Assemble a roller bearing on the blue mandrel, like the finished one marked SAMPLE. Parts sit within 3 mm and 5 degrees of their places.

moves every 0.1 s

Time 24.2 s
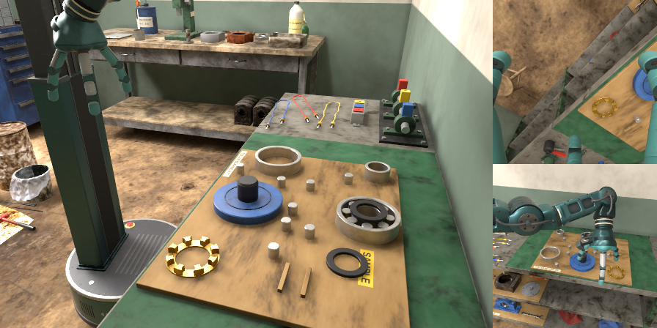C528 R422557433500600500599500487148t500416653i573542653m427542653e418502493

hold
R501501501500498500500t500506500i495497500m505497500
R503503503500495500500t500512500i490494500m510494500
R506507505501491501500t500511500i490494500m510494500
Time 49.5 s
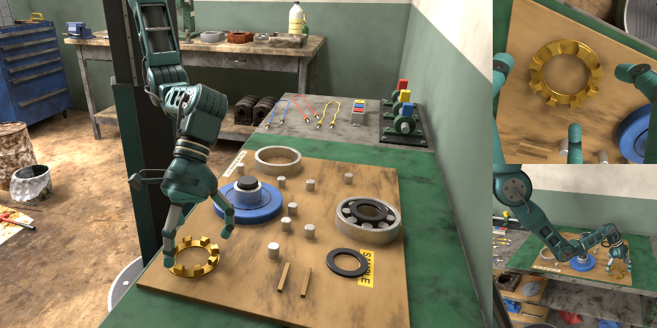C528 R476612392500600500542500591115t500419652i550529652m450529652e455561467

hold
R500500500
hold
R500500500
R500506500
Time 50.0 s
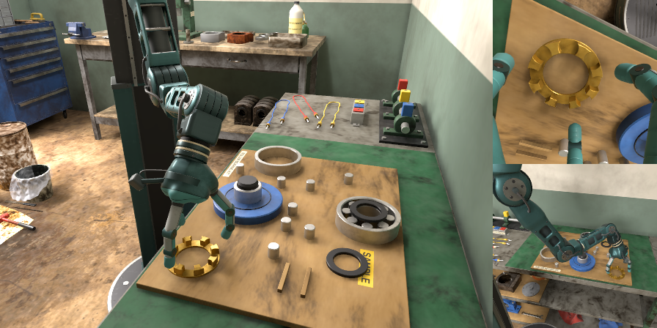C528 R476613392500600500542500591115t500419652i550529652m450529652e455561467

R500512500
R500515500
R500516500
R500513500
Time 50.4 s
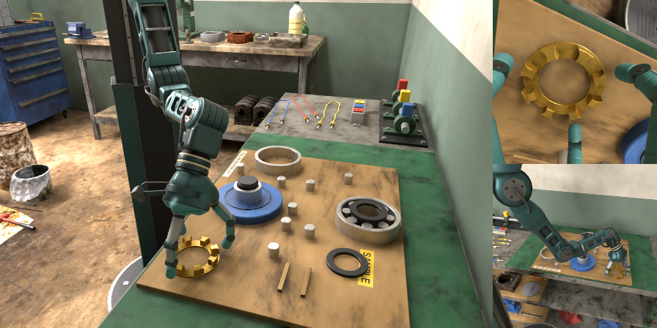C528 R476619392500600500542500591115t500419652i550529652m450529652e455561467

R500509500
hold
R500501500
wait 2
Rt500511501i490494500m510494500
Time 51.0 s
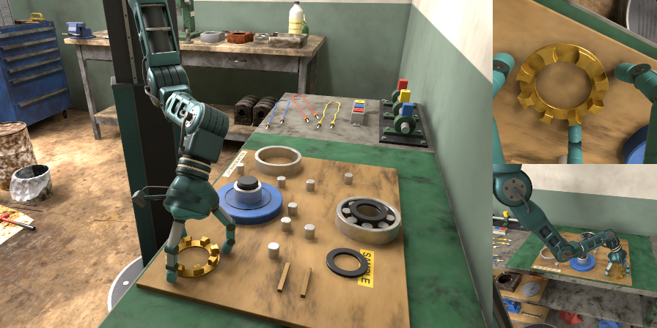C528 R476621392500600500542500591114t500419652i550529652m450529652e455562467

hold
Rt500511500i489493500
Rt500507499i488493499
Rt500510499i488493499m506497500
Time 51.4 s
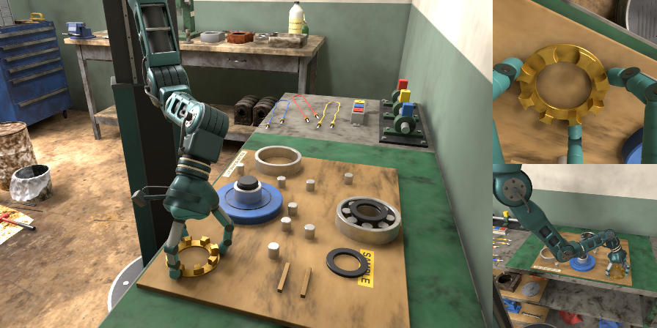C528 R476621392500600500542500591095t500429652i541523653m457525653e455562467

Rt500511499i487493498m509495499
Rt500510501m512493499
Rt500509503m514492498
Rt500509505m514492498
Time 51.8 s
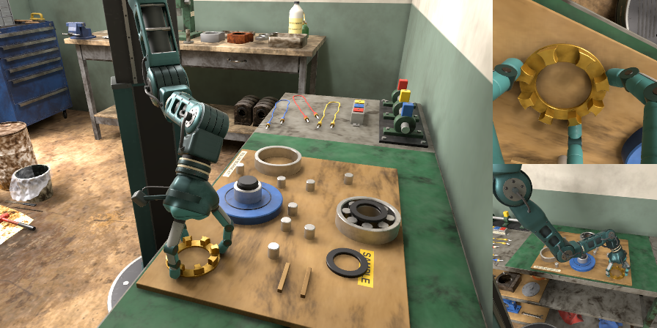C528 R476621392500600500542500591094t500429652i540523653m458524653e455561467

Rm514492498
hold
hold
hold
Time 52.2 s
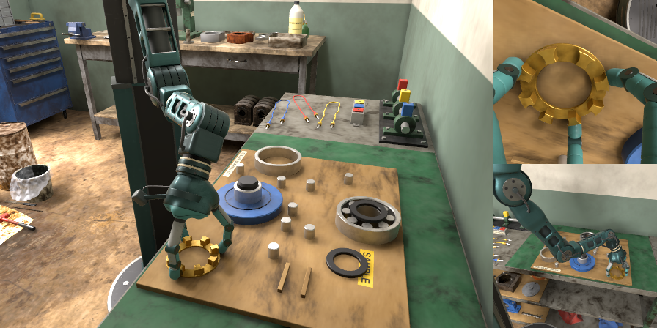C528 R476621392500600499542501591094t500429654i540523653m458524653e455562468

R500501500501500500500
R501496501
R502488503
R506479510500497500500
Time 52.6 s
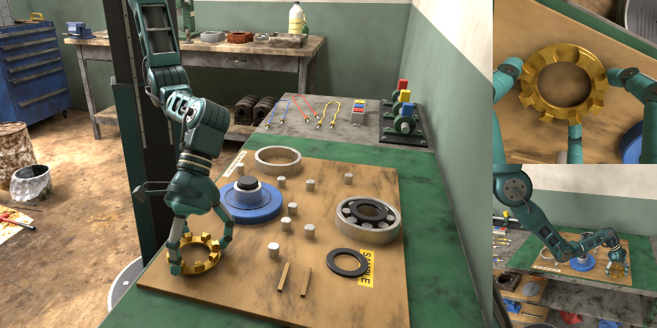C528 R476618393500600500542500591094t500429654i540523653m458524653e455562468

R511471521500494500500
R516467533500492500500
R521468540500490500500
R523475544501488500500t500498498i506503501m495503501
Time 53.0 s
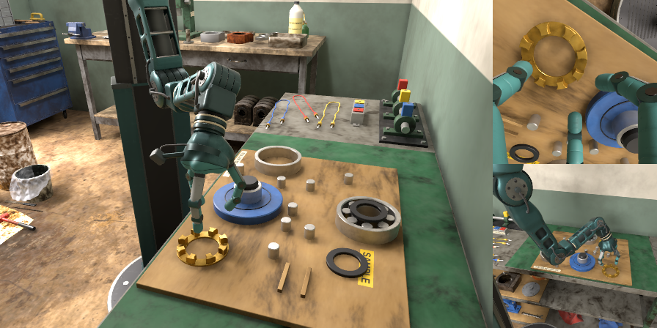C528 R484604407500600499529501596070t500438656i530517651m470517651e455565476

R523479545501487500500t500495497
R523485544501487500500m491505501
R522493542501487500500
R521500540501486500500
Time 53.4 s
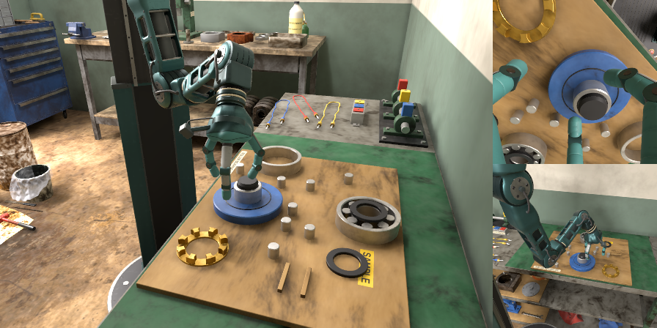C528 R494599426500600499510501600089t500433653i539523653m461523653e454568486

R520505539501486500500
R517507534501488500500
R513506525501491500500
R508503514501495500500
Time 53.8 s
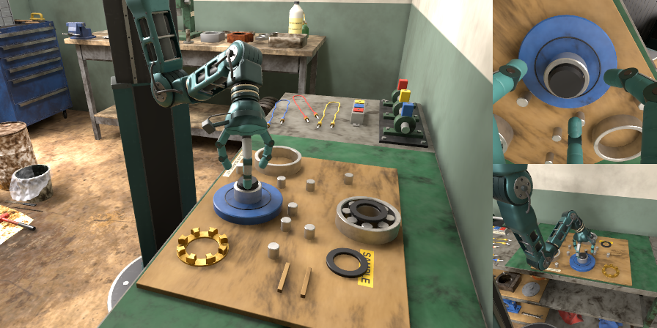C528 R501601439499600500493500600089t500433653i540523653m460523652e452570493

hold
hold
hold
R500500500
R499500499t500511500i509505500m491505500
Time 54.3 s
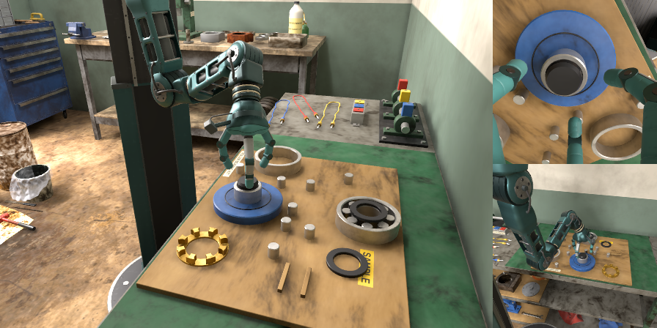C528 R501602439500600500493500600089t500433653i540523653m460523652e452570493

R496499493500502500500
R492498484500505500500
R487498474500509500500
R482499465500513500500
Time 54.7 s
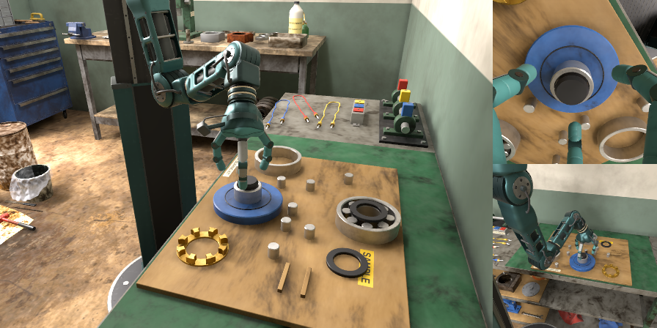C528 R498601433500600501501500600095t500444653i548528653m452528652e453569490

R479502460499514500500
R478506459499514500500
R478512458500513500500
R478518458499513500500
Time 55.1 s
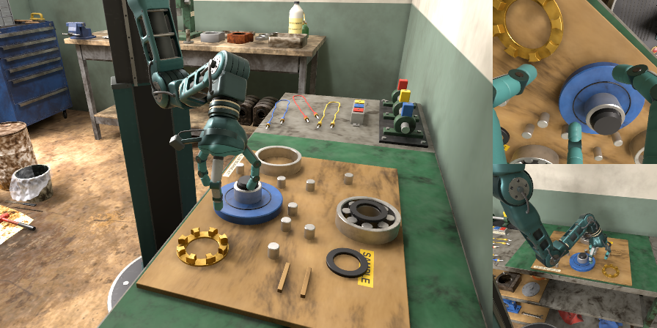C528 R488604415500600501521499598095t500444653i548528653m452528652e454567482

R480520462499511500500
R483518467499509500500
R488513476499507500500
R492508485499504500500
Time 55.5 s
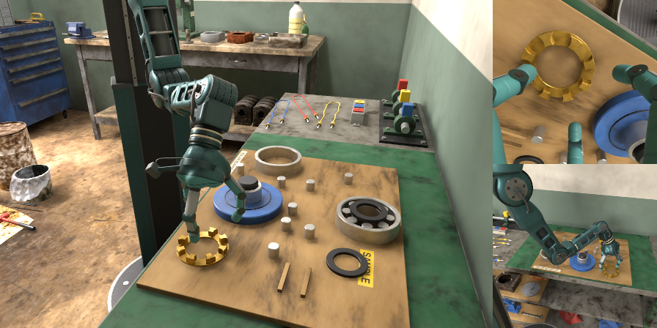C528 R481611401500600500535499594095t500444653i548528653m452528652e454564474

R496504493499502500500
hold
hold
hold
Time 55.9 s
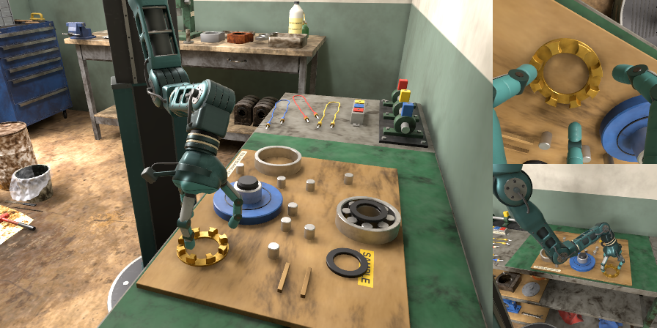C528 R480612399500600500537500593095t500444653i548528653m452528652e454564473

R500500500t500488500i502501500m498501500
Rt500490500
Rt500491500
Rt500494500
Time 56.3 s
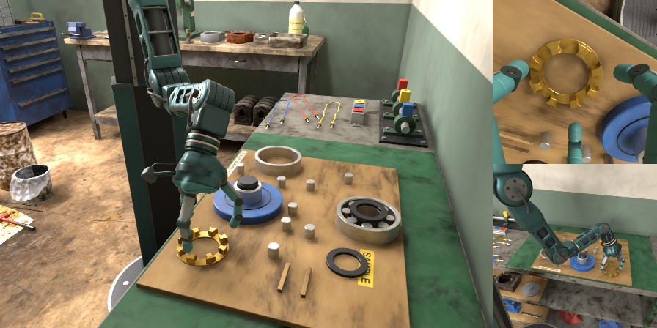C528 R480612399500600500536500593104t500434653i550529653m450529652e454564473

Rt500494501
Rt500494500
Rt500494500
Rt500493499
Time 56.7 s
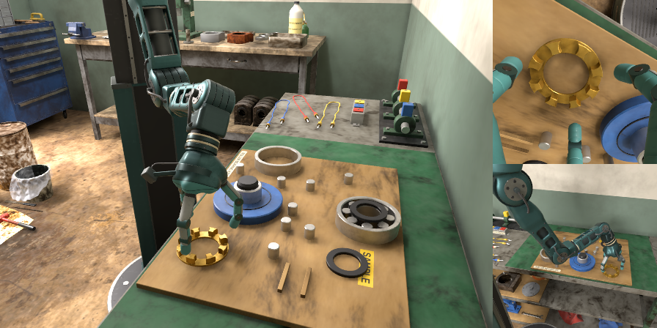C528 R480612399500600500536500593109t500426653i550529653m450529652e454564473

Rt500494500
Rt500494499
hold
hold
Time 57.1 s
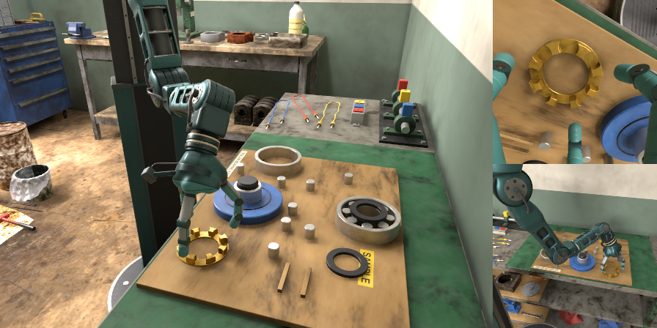C528 R480612399500600500536500593114t500419652i550529653m450529652e454564473

R500506500
R501512500
R501516500
R500517500t500501500
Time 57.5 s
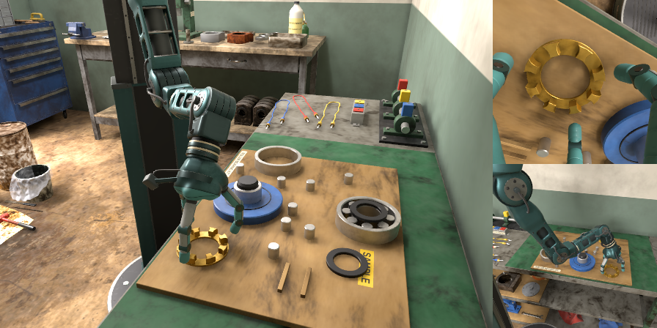C528 R480617399500600500536500593115t500418652i550529653m450529652e454564473

R500514500
R500509500
hold
hold
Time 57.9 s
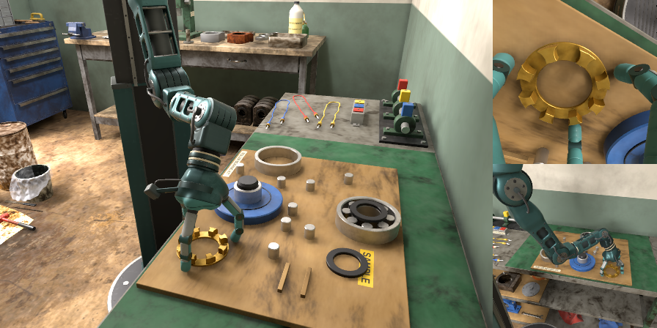C528 R480621399500600500536500593114t500419652i550529653m450529652e454564473

hold
Rt500511501i490494500m510494500
hold
Rt500511500i492495500
Rt500506500
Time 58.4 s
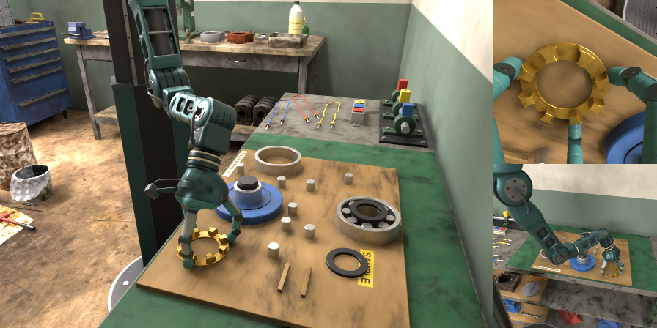C528 R480621399500600500536500593096t500428653i542524653m458525653e454564473

Rt500510499i496498500m504498500
Rt500510499i494497499m506496499
Rt500509500i492496499m509495499
Rt500507502i491495498m511494499
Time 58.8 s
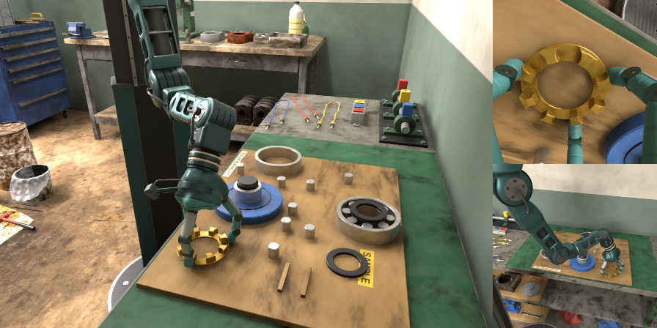C528 R480621399500600500536500593095t500430651i542524653m458524652e454564473

R500500500t500505504i489494498m512493499
Rt500508504i488493497m513492498
hold
hold
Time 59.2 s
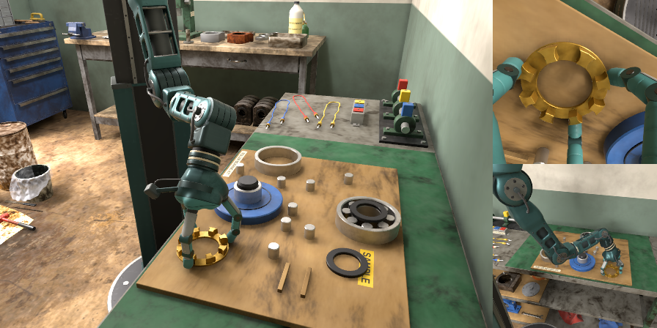C528 R480621399500600499536500593094t500429654i541524652m459524653e454564473

R501493502501499500500
R503484505501498500500
R507475513500496500500
R512469523500494500500
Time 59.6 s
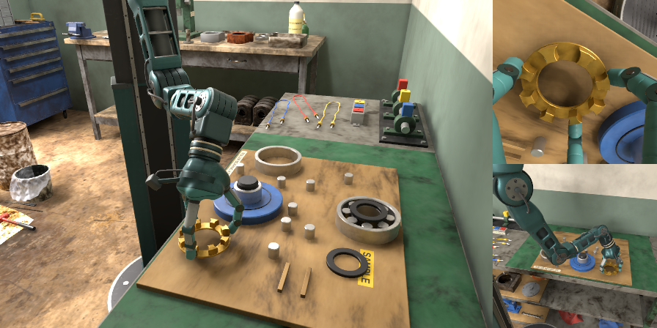C528 R481615401500600500534500594094t500429654i541524652m459524653e454565475

R516466532500492500500
R518467536500490501500
R518471535500489501500
R517477533501490500500
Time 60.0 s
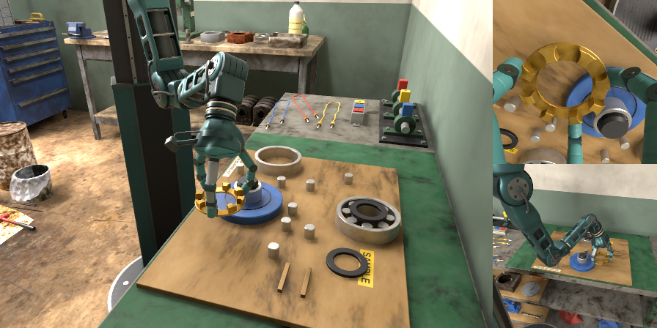C528 R489601416500600499520501598094t500429654i541524652m459524653e454567482

R518488533501489500500
R518499535501488500500
R518504536500488500500
R518506535500488500500
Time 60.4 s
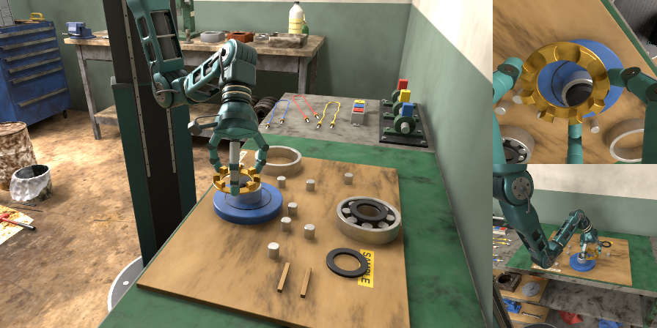C528 R497600431500600500503500600094t500429654i541524652m459524653e453569489

R514505526501490500500
R509504517501494499500
R504502508500497499500
hold
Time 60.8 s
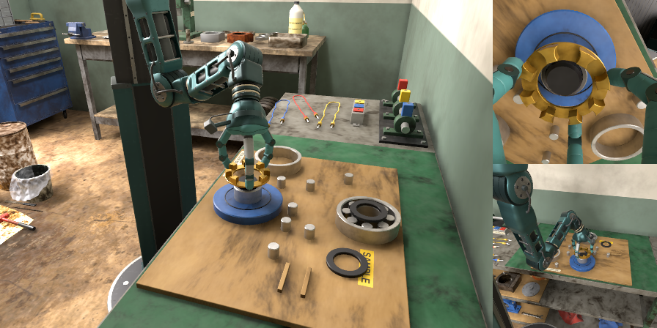C528 R501602439500600500492500600094t500429654i541524652m459524653e451570493

hold
R500503499500500499500
R500507498499500498500
R500511498
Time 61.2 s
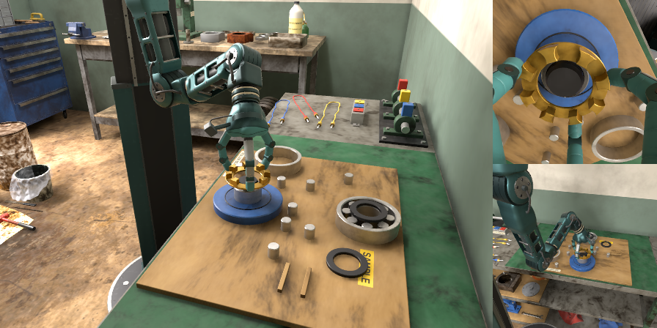C528 R501603439501600499492501600094t500429654i541524652m459524653e450570494

R500513499
R499515500499500500500
R499516501
R500515501
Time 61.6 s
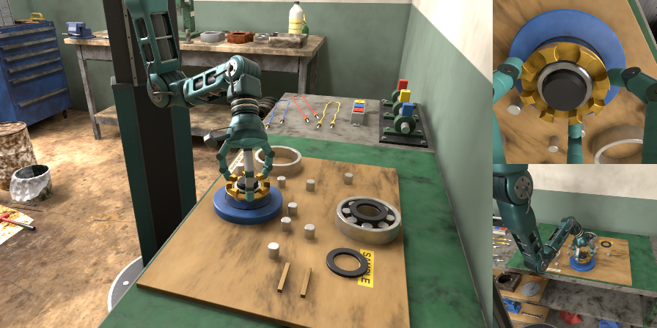C528 R501610439502600498492502600094t500429654i541524652m459524653e448571496

R500513500
R500510500
R500507500
hold
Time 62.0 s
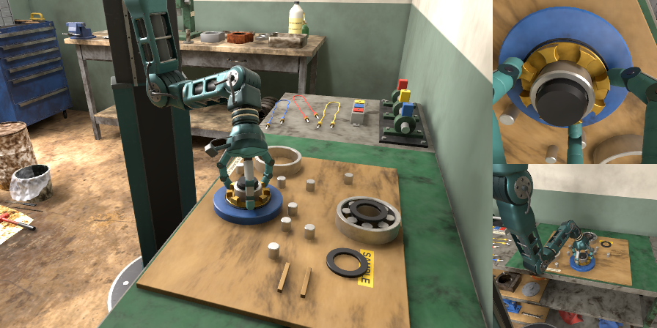C528 R501615439502600498492502600094t500429654i541524652m459524653e447571496

hold
hold
Rt500492499i511506500m489507500
Rt500491499i514508500m485508500
Rt500490498i515508499m485508499
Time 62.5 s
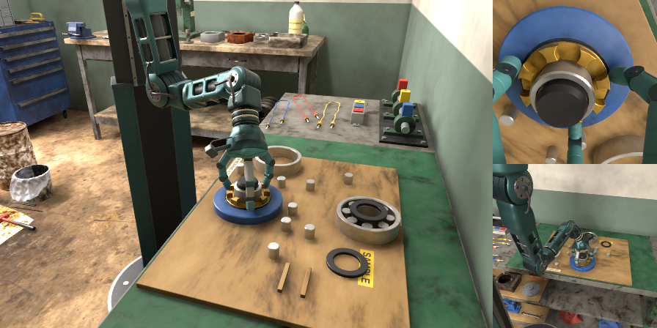C528 R501615439502600498492502600108t500424653i548528652m452528653e447571496

R499501500t500492498i506503499m494503499
Rt500493498i497499500m503498499
Rt500496500i494497501m506497500
Rt500500501i495497501m505497500
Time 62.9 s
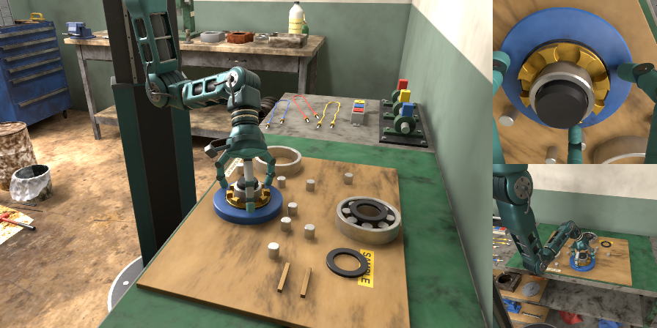C528 R501615438502600498492502600120t500414651i551530652m448530652e447571496

Rt500504501
Rt500505500
Rt500504500
hold
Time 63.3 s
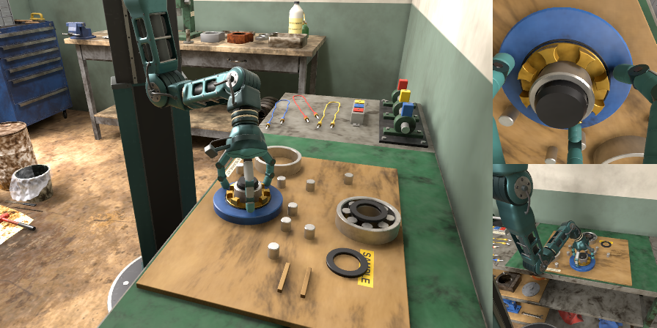C528 R501615439502600498492502600112t500420652i549528652m451528652e447571496

hold
R500491500t500499500
R500482501
R500473507500498500500
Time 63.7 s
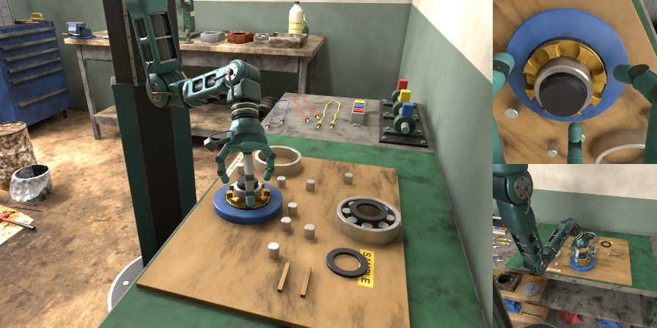C528 R501610439502600498492502600113t500419652i549528652m451528652e448571496

R499468515501495501500
R497470522501492501500
R497477528500491501500
R496488535500488501500
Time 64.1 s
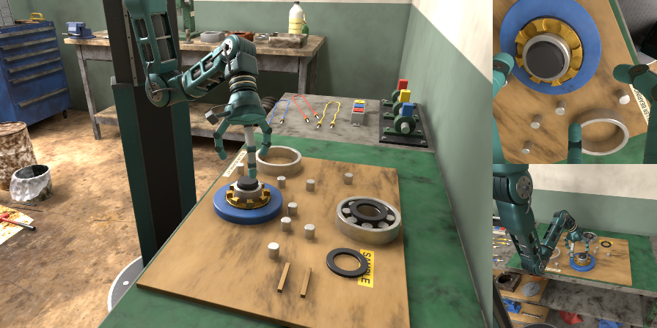C528 R500598449501600498480502598113t500419652i549528652m451528652e447571498

R496498540501485501500
R496508538502485500500
R496514533501487500500
R496521530501488500500
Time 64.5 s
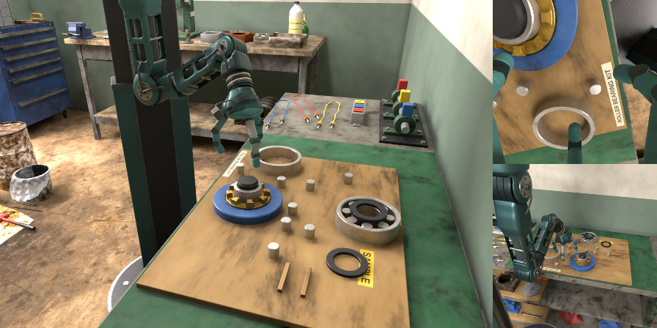C528 R498602465500600499460501592113t500419652i549528652m451528652e437572504

R497525528501488501500
R498522521501491501500
R499515514501494500500
R499508507
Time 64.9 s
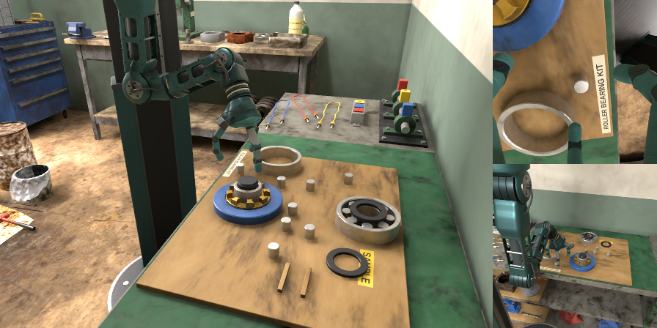C528 R498611474499600500449500586113t500419652i549528652m451528652e429571507

R500502502500499499500
hold
R500500499500500500500
Rt500498501i491495500m509495500
